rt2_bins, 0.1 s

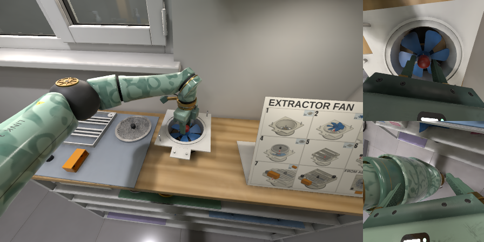R 140 -221 609, 20 52 -83, 61 -73 -31, 110. L 574 44 870, 2 1 -100, 94 -35 2, 39. Base. Head 7 44. Camera 187 11 1285, 71 9 -70, 13 -99 0

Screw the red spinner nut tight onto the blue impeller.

0 128 128 128 128 128 128 0 128 128 128 129 127 148 164 128 128 128 128 128
